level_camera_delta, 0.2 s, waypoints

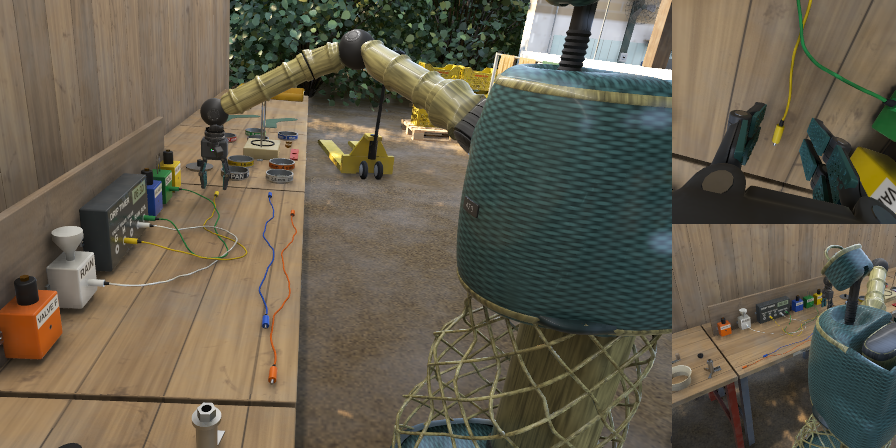R -357 517 1587, -1 100 3, -100 0 -9, 56. Base. Camera 575, 3 37 93, 100 -9 0

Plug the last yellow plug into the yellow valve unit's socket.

R501503501 B500500500
